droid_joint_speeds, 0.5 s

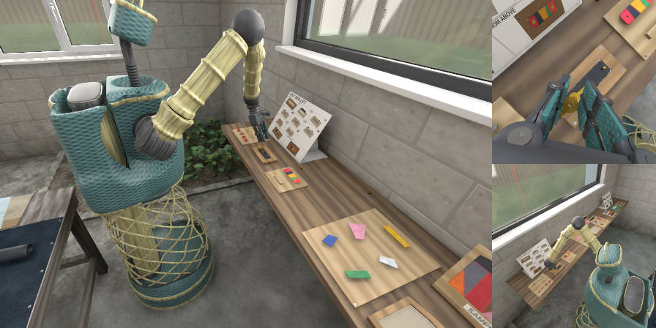R joints 138 4 37 115 113 58 145, 645 -45 95, 17 -38 -91, -91 -41 0, 24. Torso joints 597. Base. Camera 32 -1070 733, 36 74 -57, 90 -44 1

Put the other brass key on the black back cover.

[0.10, 0.22, -0.24, 0.23, -0.23, -0.13, -0.03, 0.84, 0.000, 0.000, 0.000, 0.000]
